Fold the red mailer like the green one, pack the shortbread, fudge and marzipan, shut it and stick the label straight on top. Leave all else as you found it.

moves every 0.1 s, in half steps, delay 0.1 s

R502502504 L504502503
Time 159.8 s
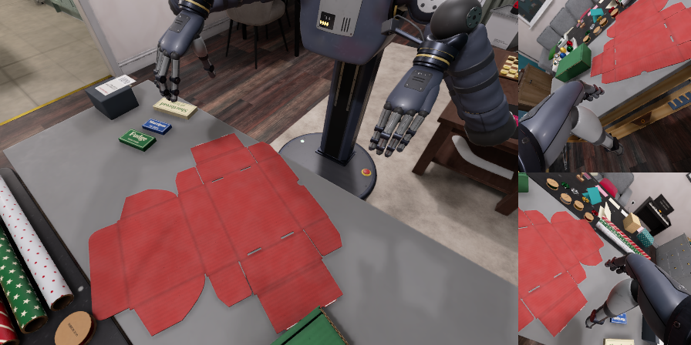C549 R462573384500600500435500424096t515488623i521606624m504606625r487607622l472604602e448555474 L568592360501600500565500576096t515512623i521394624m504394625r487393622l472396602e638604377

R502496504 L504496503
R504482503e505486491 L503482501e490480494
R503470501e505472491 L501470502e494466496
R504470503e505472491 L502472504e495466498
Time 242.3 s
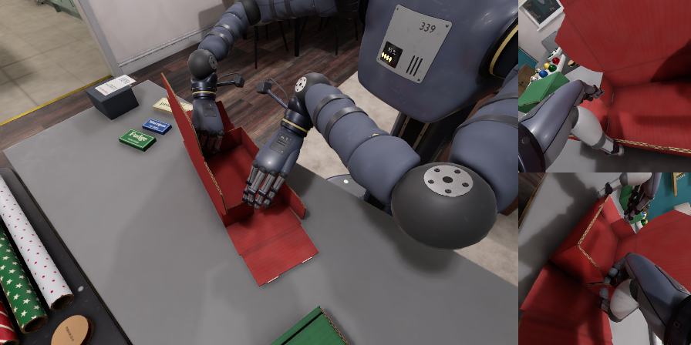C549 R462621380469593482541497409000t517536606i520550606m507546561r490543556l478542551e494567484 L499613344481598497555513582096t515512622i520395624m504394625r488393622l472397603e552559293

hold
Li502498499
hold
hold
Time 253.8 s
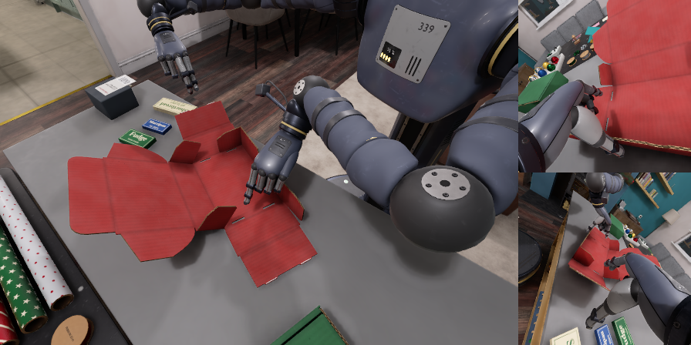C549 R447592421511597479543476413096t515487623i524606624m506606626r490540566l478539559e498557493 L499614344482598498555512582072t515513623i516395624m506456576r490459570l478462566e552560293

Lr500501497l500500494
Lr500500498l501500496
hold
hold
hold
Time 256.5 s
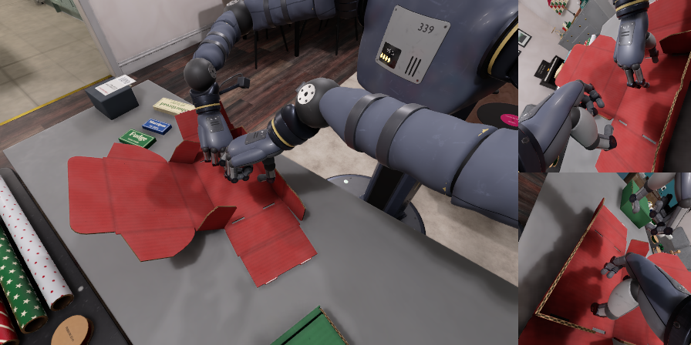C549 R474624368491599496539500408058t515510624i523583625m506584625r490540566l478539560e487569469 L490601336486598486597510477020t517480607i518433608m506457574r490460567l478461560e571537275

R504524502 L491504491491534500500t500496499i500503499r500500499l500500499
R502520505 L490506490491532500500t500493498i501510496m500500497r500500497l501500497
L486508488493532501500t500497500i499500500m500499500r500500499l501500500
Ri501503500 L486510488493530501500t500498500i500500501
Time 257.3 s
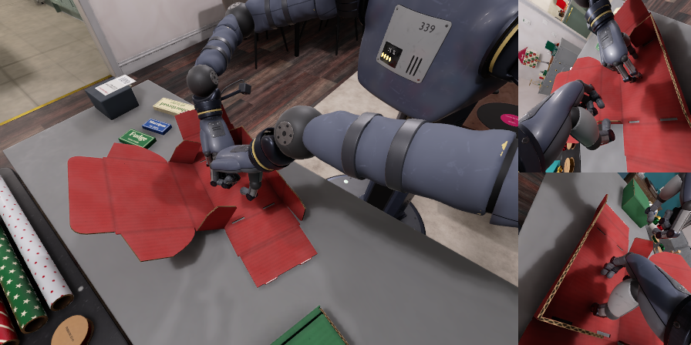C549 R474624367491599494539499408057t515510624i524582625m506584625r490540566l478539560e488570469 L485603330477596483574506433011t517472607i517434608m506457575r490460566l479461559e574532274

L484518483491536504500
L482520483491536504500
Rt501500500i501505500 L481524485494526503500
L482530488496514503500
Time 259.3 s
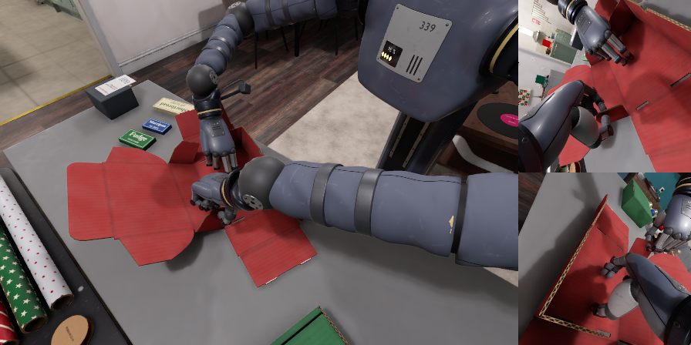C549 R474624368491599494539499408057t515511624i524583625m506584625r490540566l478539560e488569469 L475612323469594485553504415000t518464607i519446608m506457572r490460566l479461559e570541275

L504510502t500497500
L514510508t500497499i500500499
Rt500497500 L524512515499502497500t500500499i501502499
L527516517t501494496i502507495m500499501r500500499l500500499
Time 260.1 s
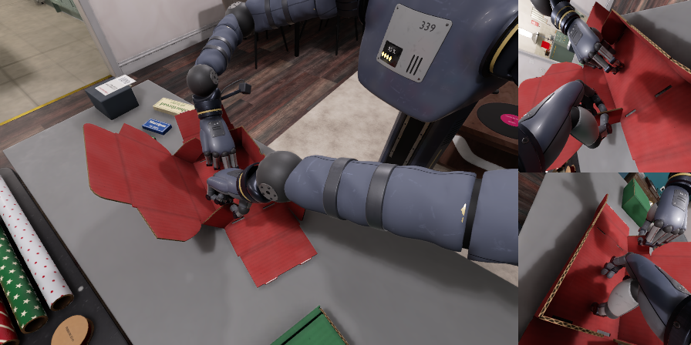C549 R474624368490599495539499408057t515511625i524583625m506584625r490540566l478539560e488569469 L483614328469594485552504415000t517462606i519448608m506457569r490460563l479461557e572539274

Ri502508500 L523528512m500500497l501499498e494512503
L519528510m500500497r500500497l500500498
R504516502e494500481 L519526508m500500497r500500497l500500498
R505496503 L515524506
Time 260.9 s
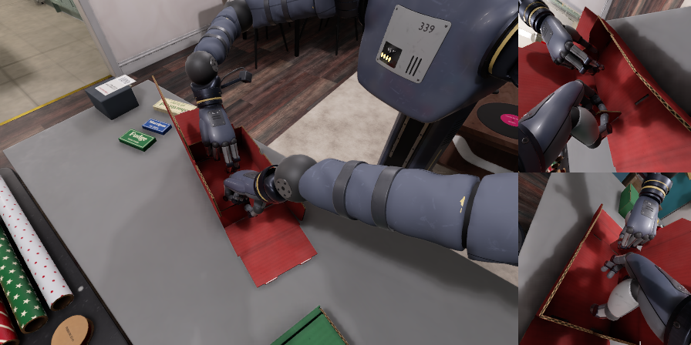C549 R476612369490599496539500408061t515509624i525588625m506584625r490540566l478539560e487564471 L488620331469594485552504415000t518462606i519448608m506455563r490459558l479459552e573540273

R495408522495498493500i499496500 L504520500
R482424538494498490500
R471444555492496489500 Lr499499499
R458470575492496489500e515492535
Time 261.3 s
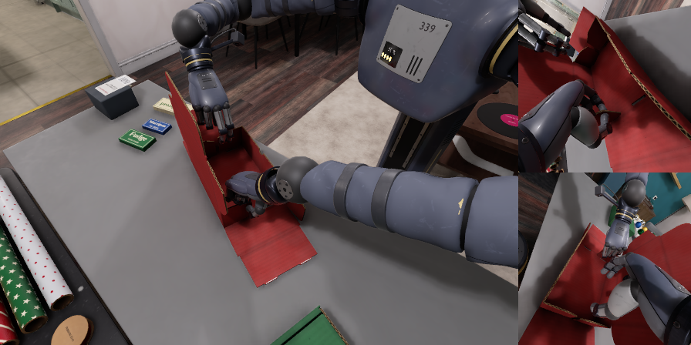C549 R473594377497599491541493409059t515510624i524584625m506584625r490540566l478539560e489559478 L489621332469594485552504415000t518462606i519448608m506455563r490458557l478459551e573541273

R447492590491498491500e519494540
R443500597491498491500
R443502599493498492500
R444504597493498492500
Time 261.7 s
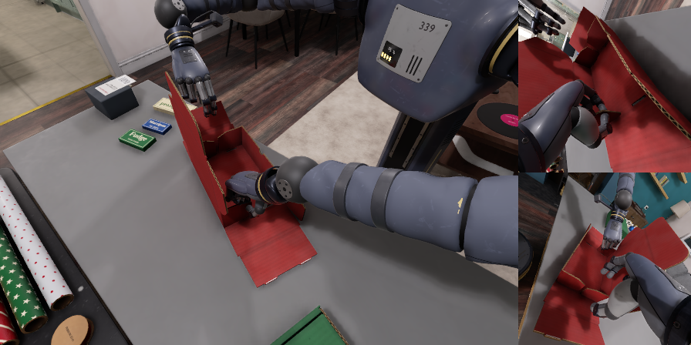C549 R461592398503599484541484410059t515510624i524584625m506584625r490540566l478539560e495557490 L488621332469594485552504415000t518462606i519448608m506455563r490458556l478458551e573541273

R444504597493496492500
R444504597493496492500
R449504591495498493500
R468504555498498495500e485498478
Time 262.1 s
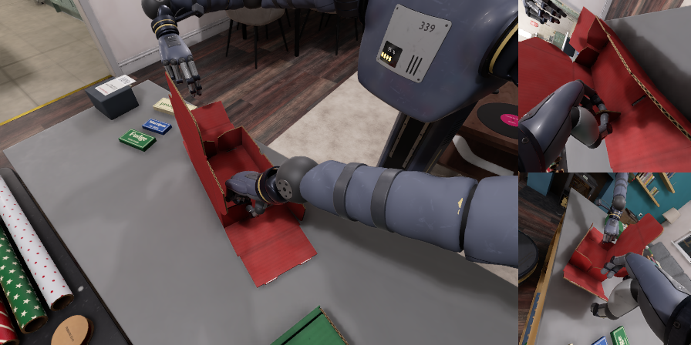C549 R449592419510597478542476413059t515510624i524584625m506584625r490540566l478539560e498557494 L488621332469594485552504415000t518462606i519448608m506455563r490458556l478458551e573541273

Re482500474
R499502497502500501500
hold
hold
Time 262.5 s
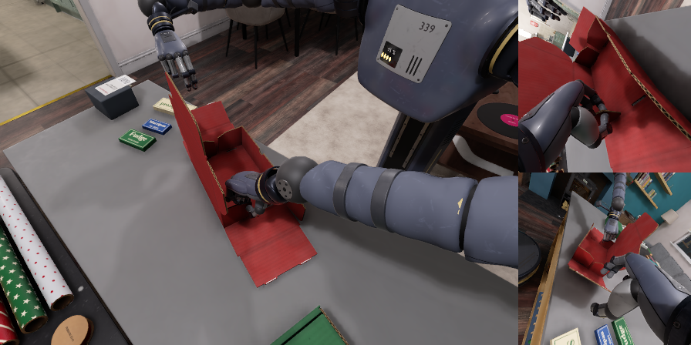C549 R448592421511597478542476413059t515510624i524584625m506584625r490540566l478539560e498557493 L489621332469594485552504415000t518462606i519448608m506455563r490458556l478458551e573541273

R497534510
R497564519498500499500
R499578515496500498500
R502576505493500496500
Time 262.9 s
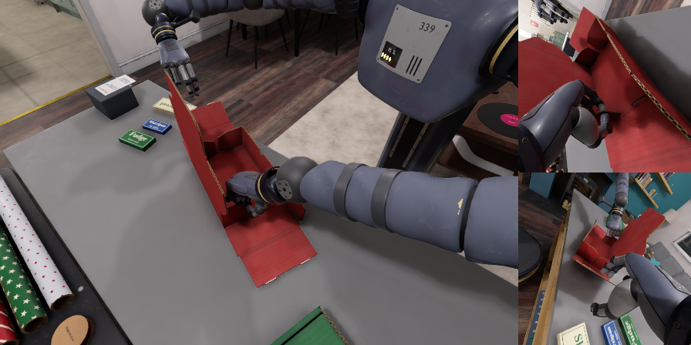C549 R447603424511597477542474413059t515510624i524584625m506584625r490540566l478539560e499560494 L488621332469594485552504415000t518462606i519448608m506455563r490458556l478458551e573541273

R509562487488500493500
R516544470482500491500
R525522454478500490500
R531508442474500489500e487528470
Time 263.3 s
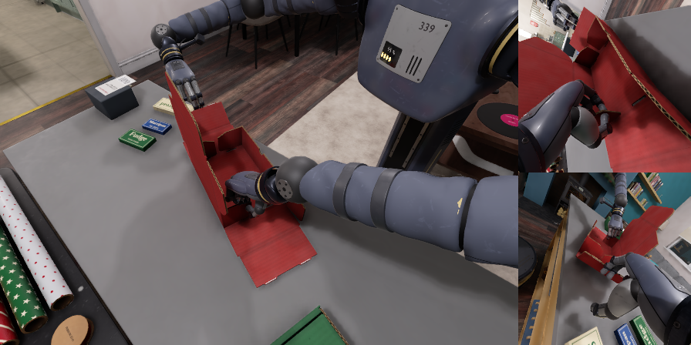C549 R450612418517592464540460417058t515510624i524584625m506581625r490540566l478539560e499566492 L488621332469594485552504415000t518462606i519448608m506455563r490458556l478458551e573541273

R536498433474500486500
R538494429474500486500m500502501
R538496429476500489500m500502501
R536498433480500491500e496554461
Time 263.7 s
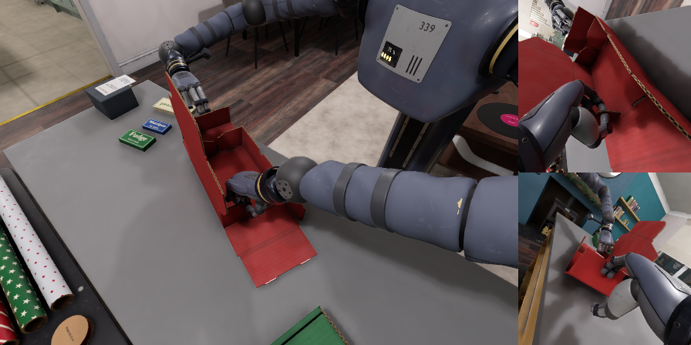C549 R458610403525581447535441427059t515510624i524583625m506584626r490540566l478539560e499571490 L488621332469594485552504415000t518462606i519448608m506455563r490458556l478458551e573541273

R534498437484500491500m500499500e498560458
R532500440488500493500e495550459
R530500444495500497500e494538460
R527500449502500501500
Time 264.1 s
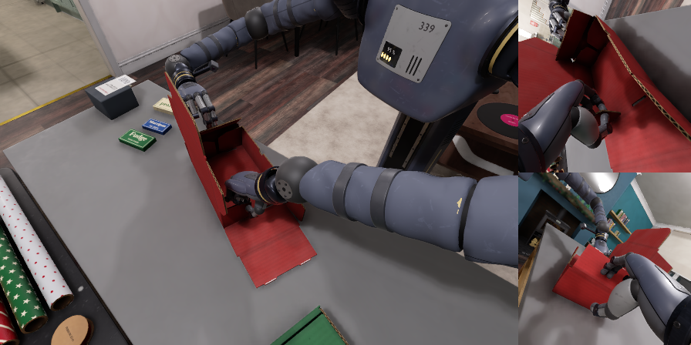C549 R465608390529574440533433433057t515510624i524583625m506582625r490540566l478539560e501580486 L488621332469594485552504415000t518462606i519448608m506455563r490458556l478458551e573541273

R524502456505500503500
R520504463505500503500m500502500
R512504477m500502500
Rm500502500
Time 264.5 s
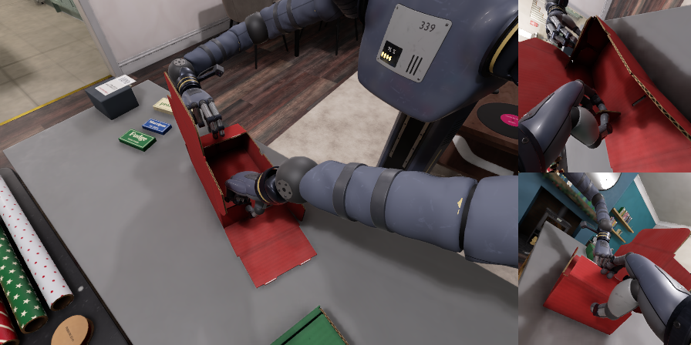C549 R469608382528576442534436431059t515509624i524583625m506583625r490540566l478539560e500581484 L488621332469594485552504415000t518462606i519448608m506455563r490458556l478458551e572541273

Rm500502501
Rt500501500
R501504498502502501500i500496500m500497501
R502508496512502504500i500495500m500495500
R503514495522500510500i500495500m500495500
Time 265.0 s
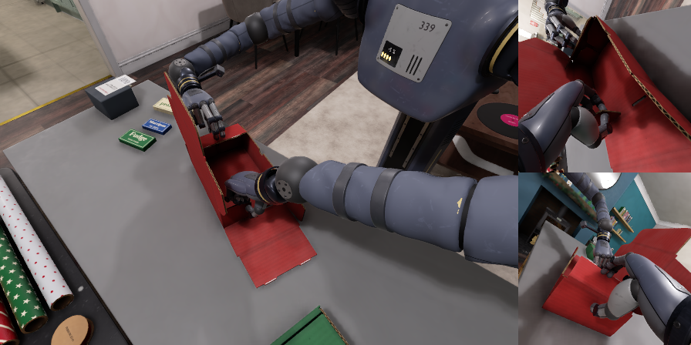C549 R469608382527577443534437430059t515509624i524582625m506584626r490540566l478539560e500580484 L488621332469594485552504415000t518462606i519448608m506455563r490458556l478458551e572541273

R501518494526500511500i500495500m500494499
R502522496526500511500i500495500m500494500
R501522498527500512500t500506500i499498500m500497499 L503514499
R501520498529500513500t500508500i499498500r500500498l501500498
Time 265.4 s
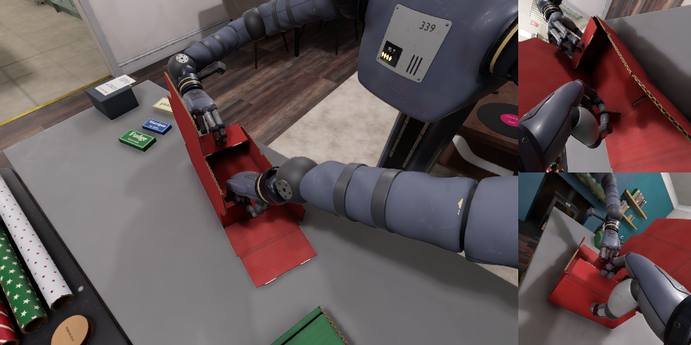C549 R470612381520589459538454420053t515510624i524577625m506579625r490540566l478539560e497577483 L488621332469594485552504415000t518462606i519448608m506455563r490458556l478458551e573541273

R502518496528500515500t500509499i500496499m500497499
R500516496526500514500t500507500m500496500r500500497l500501498
R499512497526500511500t500505500i500495500m500496500r500501498e476482469
R500510500522500510500t500504500i500496500m500497500l500500499
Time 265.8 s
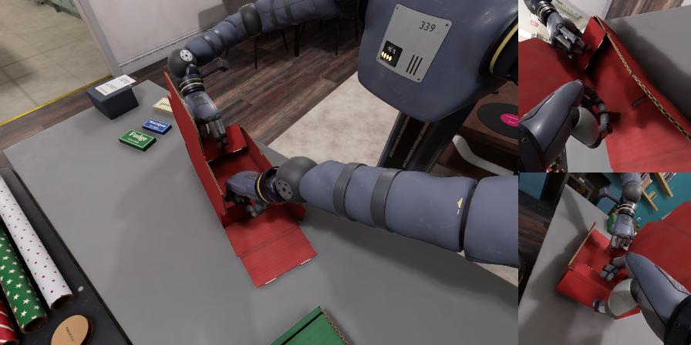C549 R469615382511597478542476413041t515519624i524574625m506576625r490540564l479540558e493572480 L488621332469594485552504415000t518462606i519448608m506455563r490458556l478458551e572541273

R499508502519500510500t500505499i500495500m500496500
R499508502518500509500m500496500
R498508504515500506500
R497510505513502505500
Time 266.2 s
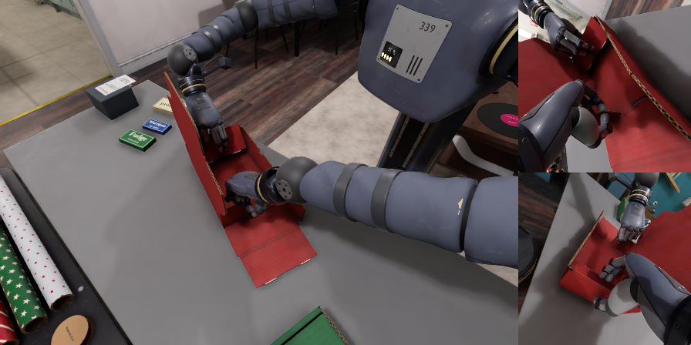C549 R469616382504600492543491410035t515523624i524572625m507574625r490541563l479539557e491569478 L488621331469594485552504415000t518462606i519448608m506455563r490458556l478458551e573541273

R496510507512500507500i499495499m500496499
R495510509511500506500i499496499
R495510509510500503500t500501500
R494512511510500503500
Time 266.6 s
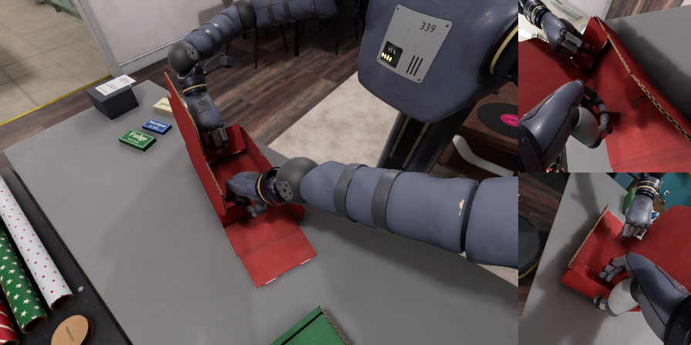C549 R469616383500600500543500410035t515524623i524573625m507576625r490541563l479539557e490568476 L488621331469594485552504415000t518462606i519448608m506455563r490458556l478458551e573541273

R494512511510500503500
R494512511512500504500
R495512509512500504500
R495512509510502503500
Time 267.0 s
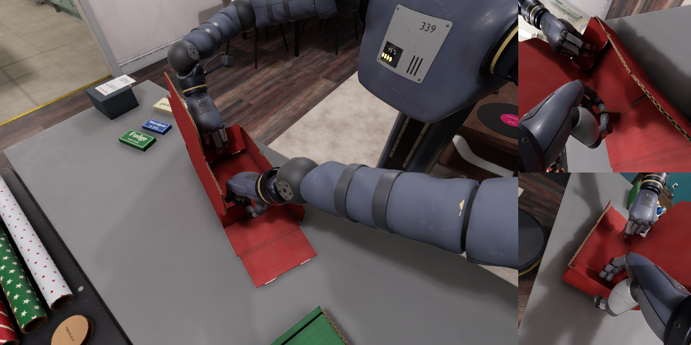C549 R468616383497600506543507410036t515525623i524574625m507577625r490541563l479539557e489567475 L488621331469594485552504415000t518462606i519448608m506455563r490458556l478458551e573541273

hold
R495512509504500502500
hold
hold
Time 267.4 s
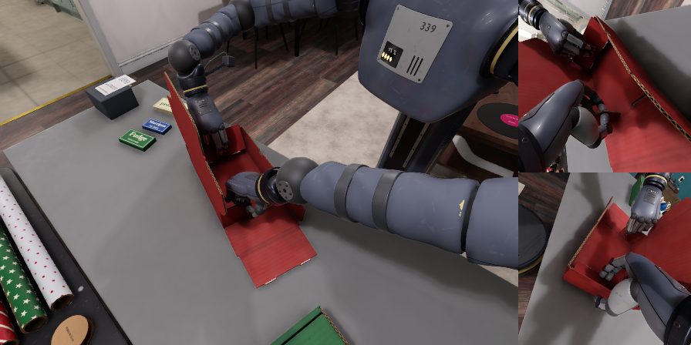C549 R469616383495600508543509410036t515525623i524574625m507577625r490541563l479539557e489567474 L488621331469594485552504415000t518462606i519448608m506455563r490458556l478458551e573541273

hold
hold
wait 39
R499510506
R504508502
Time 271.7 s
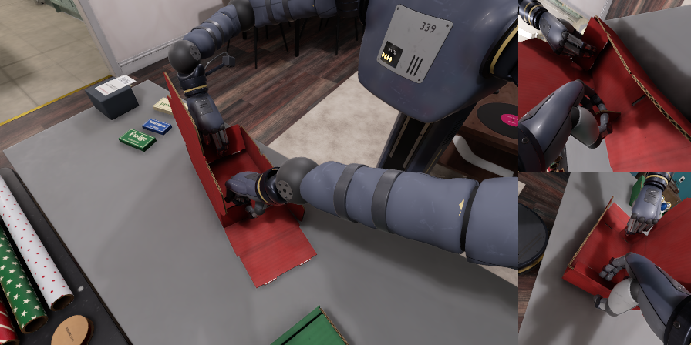C549 R469616383495600508543509410035t515525623i524574625m507577625r490541563l479539557e489567474 L488621331469594485552504415000t518462606i519448608m506455563r490458556l478458551e573541273

R507508499
R510506498503500499500i500495500
R509506500
hold
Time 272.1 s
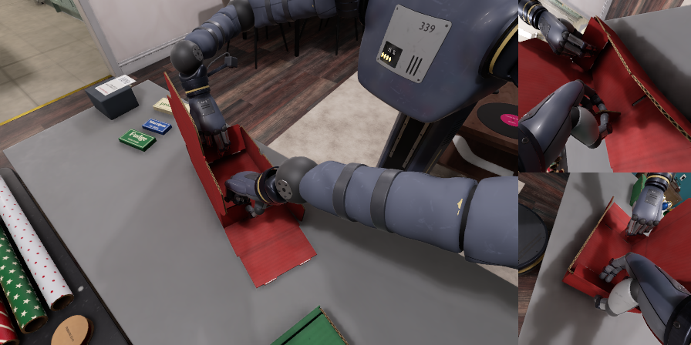C549 R470616382495599509542510410032t515524623i523570625m507573625r490541563l479539557e489567474 L488621332469594485552504415000t518462606i519448608m506455563r490458556l478458551e572541273

Rm500499500
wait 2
R502508501504500500500 Lt502491496i502508496
R502508501508500502500 Lt501500500i500501500
R502510501508498502500t501502500 Lt500502500i499499500
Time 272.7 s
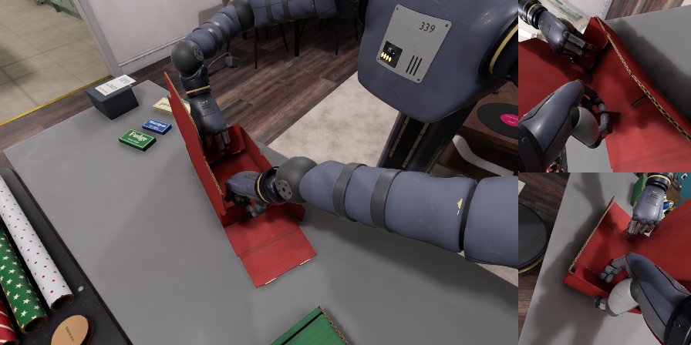C549 R470616382494599511542513410032t515524623i524570625m507572625r490541563l479539557e488566473 L488621331469594485552504415000t519462606i521448608m506455562r490458556l478458551e572541273

L504508500t499503500i497497500
R501510503502500501500 L504482502t499504500i499495500
Rt501504500i500496500m500496500 L503452504t499506498i498489500m500500502r500501502l500501501
Rt500503500 L504440509503496499500t499509500i498487500m500501507l500501504
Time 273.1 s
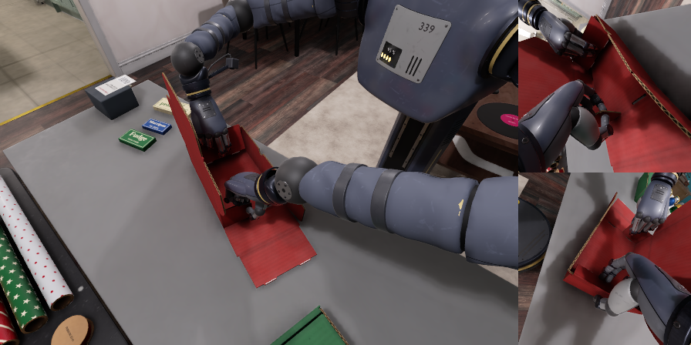C549 R470618382493599514542516411030t516525624i524569625m507572625r490541563l479539557e488567472 L488618331469594485552503415001t518466606i519444608m506455563r490458556l478458551e574538273

Rt500503500i499496500m500496500 L509446516505490498500t500507502m500501509r500501506l500501503e497474505
R504502502t500504499i499495499m500496499 L509458525511480497500t500503502m500501508r500501504l501501505
Rt500505499 L509466534516472495500t500501501m500500505
Rt500507499i500494499m500496499 L511470538519468494500r500500502l501501504
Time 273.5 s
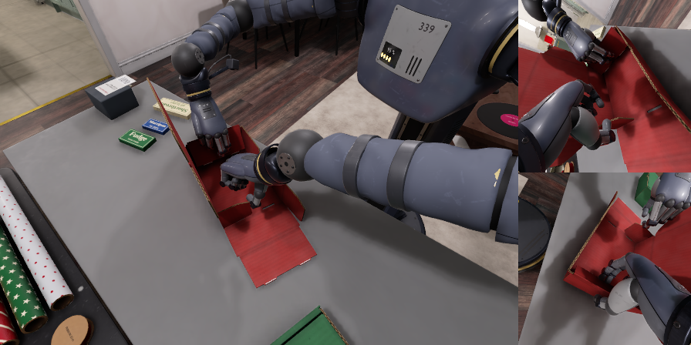C549 R470617382493599514542516411027t515526624i523567625m507569625r490541563l479539557e488567472 L489607334472595488562508422013t518473607i517433608m506457572r490460562l478460556e575533273

Rt501508498r500500499l500500499 L513474539519468494500m500500502r500500502
Rt501509498i500494499m499495499 L511476538519468494500r500500502
Rt501511498i499493499m499495499 L511478538517468493500r500500502
Rt501512497i499493498m499494498r500500499l501501499 L512480541516468495500r500500502
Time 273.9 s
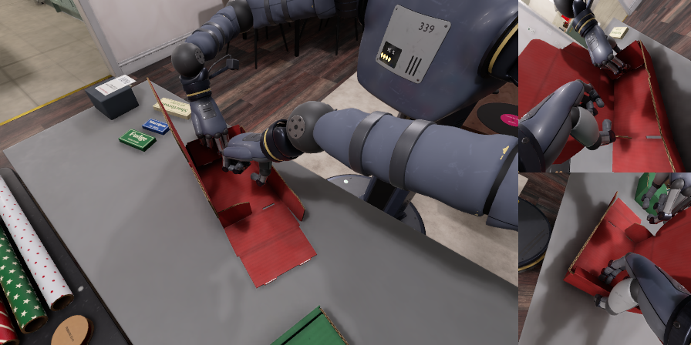C549 R470617382493599514542515411025t515527624i524566625m506567625r490541562l478539556e488567472 L491600342479598496579515441014t517474607i517432608m506457574r490460564l479461559e574536273

Rt501513497i499492498 L510482540515468497500
Rt502515496i499491497m500493498r500501498l500501499 L510484540514468499500e474514515
L510486540512468499500
Rt502517495m500493498l500500499 L510490541508466502500
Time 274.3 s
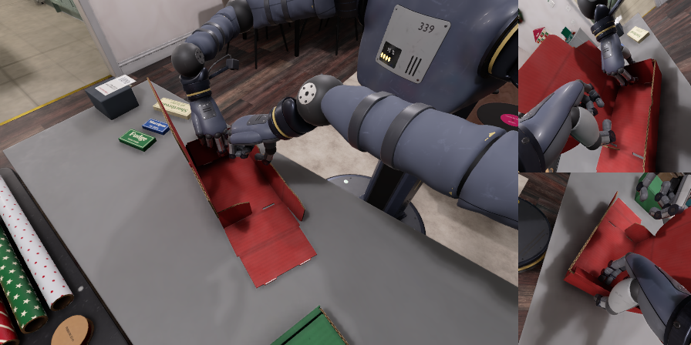C549 R470618382493599514542515411022t515527624i524564625m506566624r490541560l479541555e488567472 L492596351481598502591519464014t517474607i517432608m506457574r490460566l479461559e569539276

L509492543506464506500
Rt502519495i499491498m500492498r500500499l501500499 L508494545503464506500
Rt502520494m500492497 L507496547502464508500
Rt502521493i499490497m500491497l500500499 L507498547502462510500e440510556
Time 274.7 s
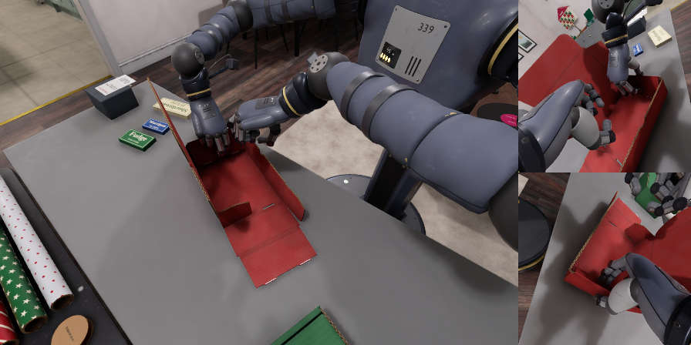C549 R470617382493599514542515411021t515528624i524563625m506565625r490542559l479540554e488567472 L493593360477597500597523490014t517474607i517432608m506457574r490460566l479461559e558543284

Rt503522493i498490497r499501499 L508500545500462509500
Rt503524492i498488496m499489496l500501499 L508500545498464508500
L508500545498464508500
Rt503525491i498487496m499489496r500500499 L506498544500462509500
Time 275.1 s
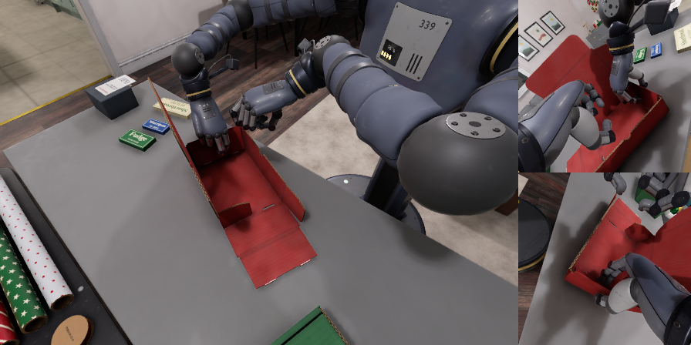C549 R470618382493599514542515411019t515529624i523562625m506564625r490542558l478541553e488566472 L494593370471595493594530517014t517474607i517432608m506457574r490460566l479461559e545545301

Rt503526490l500500499 L505500541500464509500e461516572
Rt503527489m500488495r500500498 L505500525498478504500e479504543
Rt504528489i498487495l500500499 L504500509
hold
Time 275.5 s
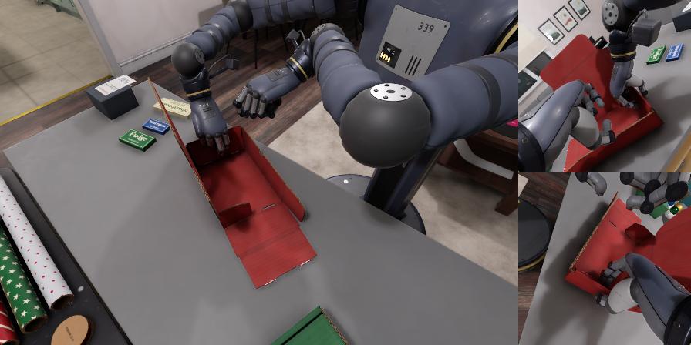C549 R470617383493599514543515411017t515530623i523562625m506563625r490542557l478541552e488567472 L495592377469594487587534536014t517474607i517432608m506457574r490460566l479461559e539546313

hold
hold
hold
L500502500
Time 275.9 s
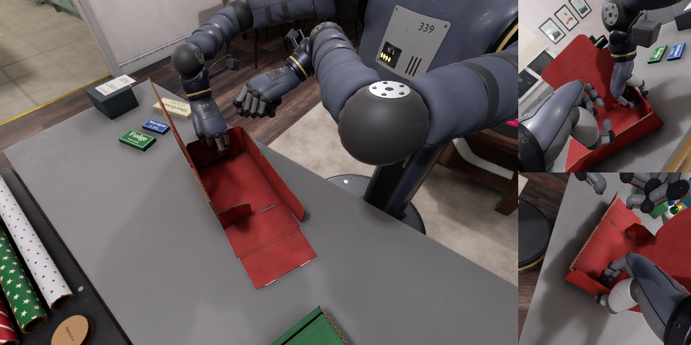C549 R470618382493599514542515411017t516531623i523561625m507563625r490542557l478541552e488567472 L495592376469594487587534536014t517474607i517432608m506457574r490460566l479461559e539546313

hold
hold
hold
Lt504498501i500497502m500500501
Lt525485502i499482509m499501515r500500505l500500502
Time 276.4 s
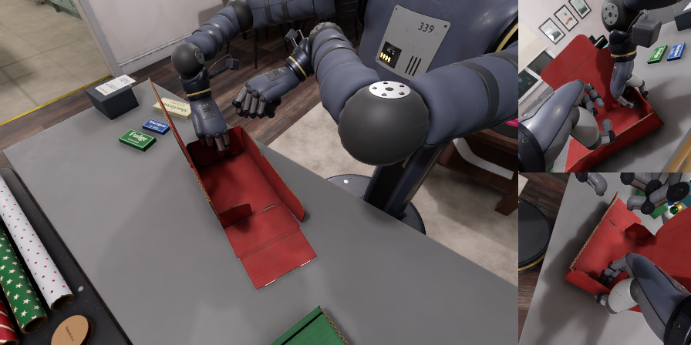C549 R470618382493599514542515411016t516531623i523561625m507563625r490542557l478541552e488567472 L495592376469594487587534536014t518473607i517432608m506457574r490460566l479461559e539546313

Lt543467495i501456508m497471545r498491535l500501513
L502502501t543451482i506437492m497419544r494449554l492479540
Lt521444470i509450484m499399513r492405530l483436537
Lt496451469i508473485m501425485r493412500l481423513
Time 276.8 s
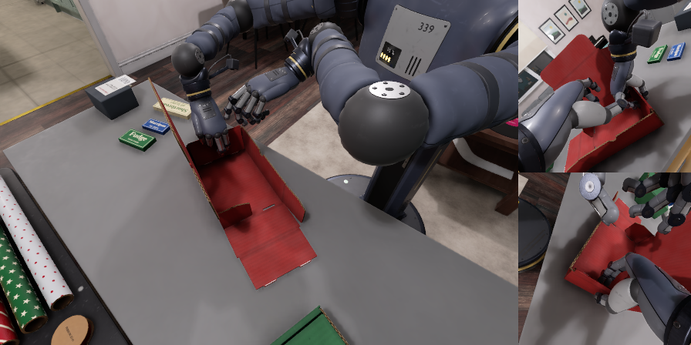C549 R470618382493599514542515411016t516531623i523561625m507563625r490542557l478541552e488567472 L495592376469594487587534536034t569425593i522369608m503384625r484411622l472439601e539546313

Lt490472480i505491492m501468482r499450482l487440486
L504502502t493490492i501500501m500493495r501487491l497479488
Lt498508507i494522517m499516510r502505504l499493494
Lt494523514i491554527m500570514r503545516l501515509
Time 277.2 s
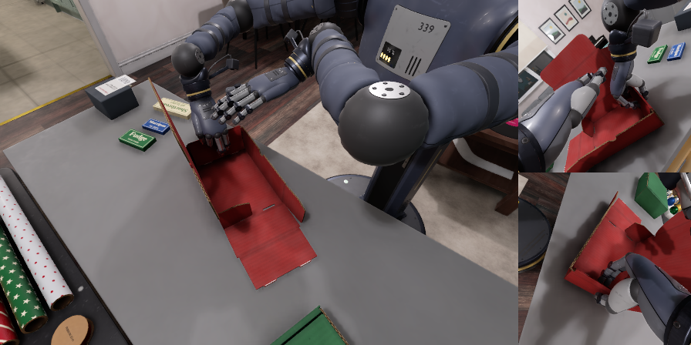C549 R470618382493599514542515411016t516531623i523561625m507563625r490542557l478541552e488567472 L495592376469594487587534536023t560399575i524366607m504357611r483364606l460382590e539546313

Rt503527489m499488494r500501499l500500499 Lt483536514i492579520m502597481r505586496l510557510
Lt470543503i498568506m502575458r506584459l517577482
Lt471536494i501541497m503533455r505548447l514558460
Lt481522495i501514497l509520464
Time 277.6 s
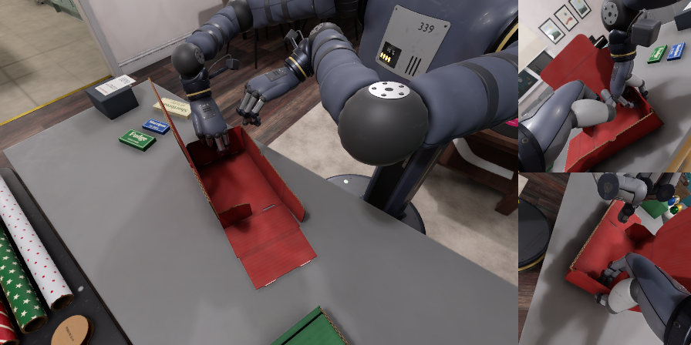C549 R470618382493599514542515411016t516531623i523561625m507563624r490543556l478541551e488567472 L495592376469594487587534536000t532445585i517448626m506454582r490459578l475460577e539546313

Lt490508497m500502493l503502483
Lt495502497i500502499m500501498r500500497l501500495
Rt502521493i499490497m499491497 L492506511503500504500t497502498m500500499e503526495
Rt502517495i499492498m499493498 L475516530510500507500e501560507
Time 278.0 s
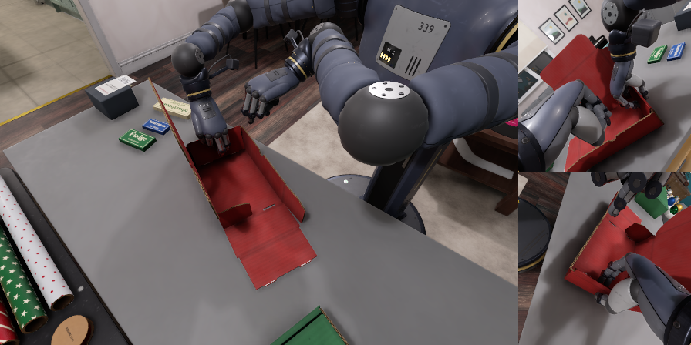C549 R470617382493599514542515411016t515531623i523561625m507563624r490543556l478541551e488566472 L494593377468594487587535536000t522455582i517452624m506457575r490460566l477461560e539548314

Rt501514496i500494498m499494498 L464526542513498509500t499501498i500501500e500576516
Rt501512497i500495498m499496498 L459528546515498510500i500502500l500500499e501570523
Rt501510497m499497498 L463526544514500512500i500501500e505562521
Rt501509498i499496499m500497499 L470528534510500510500e508562518
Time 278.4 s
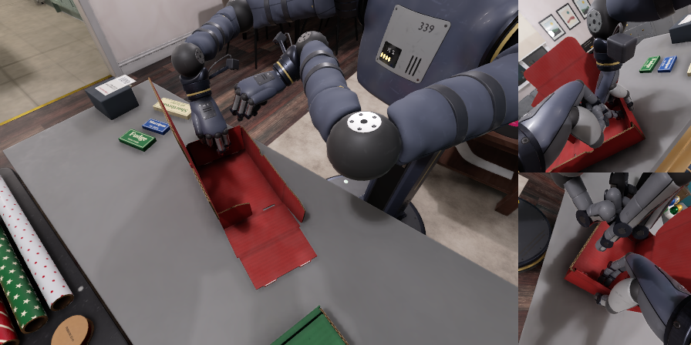C549 R470617382493599514542515411017t515530624i524562625m506563624r490543556l478541551e488566472 L485598387461592497584537541000t521456580i517453624m506456574r490460566l477461560e538563320

Rt501508498i499496499m500498499 L481532524508500506500i500499500e512558511
Rm500498500 L492536511e517556502
R502502501502500501500 L500534504e517548498
Rt500508498i500496499 L502526501e514536494
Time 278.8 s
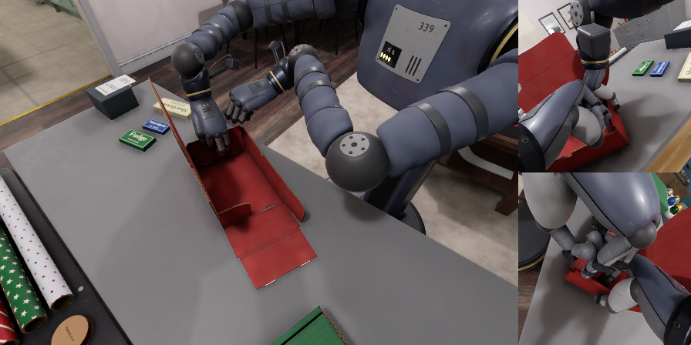C549 R470617382493599514542516411018t516530624i524562625m506563625r490543556l478541551e488566472 L482605390459591500583537542000t521456580i518454624m506456574r490460566l477461559e541575323

R502504501504500502500 L502520501i500498501e511522492
Rt500507498 L502520501
R502504501504500502500i499497499 L503526499
R502504501504500500500m500498499 L501532498i499498501e513524493
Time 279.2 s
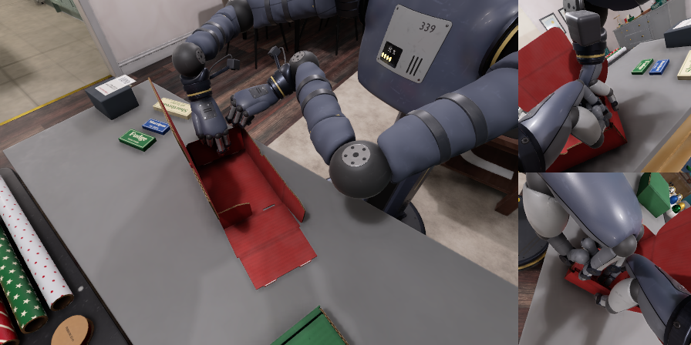C549 R470617382492598516542518411018t515529624i524562625m506563625r490543556l478541551e488566471 L482607390457590500582539542000t521456580i518453624m506456574r490460566l477461559e542578323

R502504501504500500500t501508498 L500538496e517532493
R500504500504500502500 L500542496e517532493
R500504500 L499546493i499498501e515528492
L498546492e512518491
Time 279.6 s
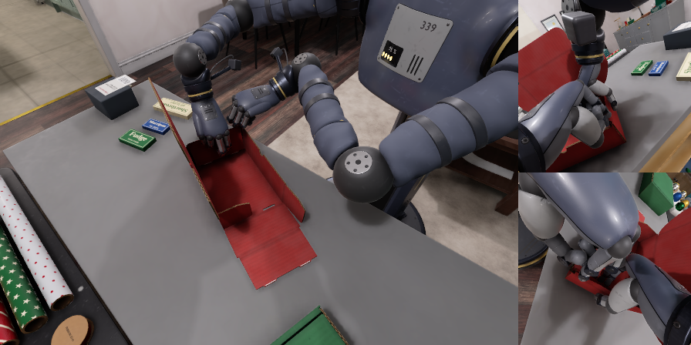C549 R470617382491598518542520411018t514529624i523562625m506563624r490543556l478541551e487566470 L482607391455589501581540542000t521456580i517451625m506456574r490460566l477461559e544582323

L498548492
Li500501500
hold
Rt503507498 Li500502499
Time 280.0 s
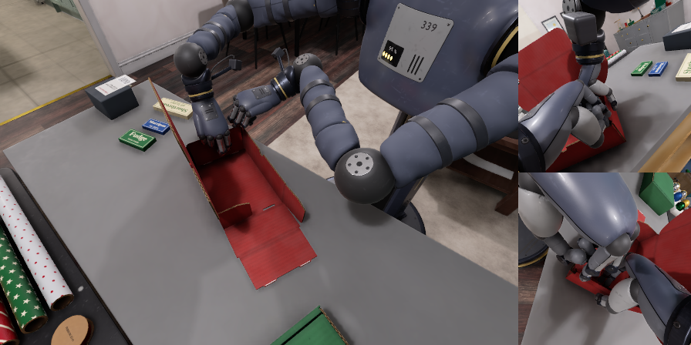C549 R470618383490598518542521411018t514530624i523562625m506563624r490543556l478541551e487566470 L483607391455589501581541542000t521456580i517450625m506456574r490460566l477461559e544582323

Rt504508498i500496499m500499500 Li500501500
Rt504515496i499493499m500495499r500500501l501500501
Rt505525491i498488497m499491497
Rt505530488i498486495m499489495 Li500501500
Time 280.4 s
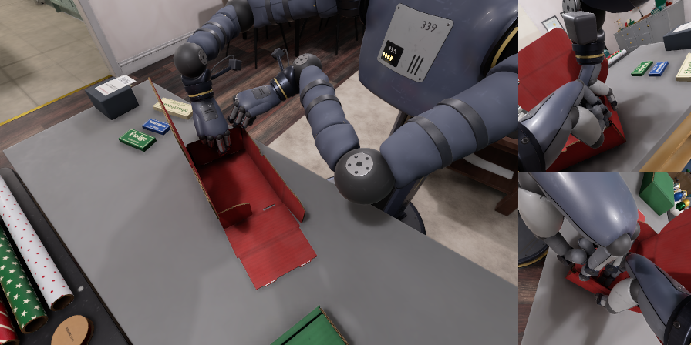C549 R470618383490598518542521412014t515531624i523560625m506560624r490543556l478541551e487566470 L483607390455589501581541542000t521456580i517450625m506456574r490460566l477461559e544582323

Rt506530488i498486495m500489496 Li500502499
Rr500500499
Rt506529488m500492497l500500499 Li500503499
Li500504499
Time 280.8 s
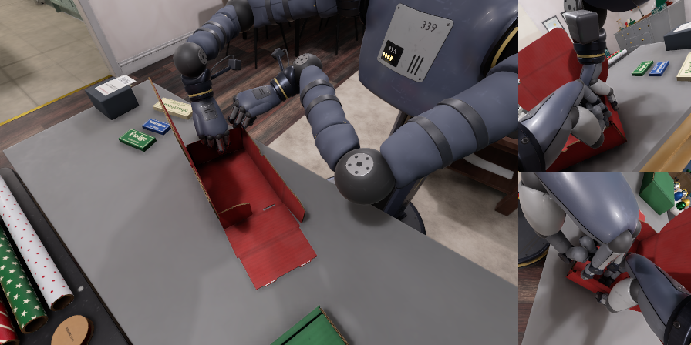C549 R470618383490598518542521412009t515533624i523557624m506558624r490543556l478541551e487566471 L483607390455589501581541542000t521456580i517450625m506456574r490460566l477461559e544582323

Rt505529487
Li500504499
Li500503499
hold
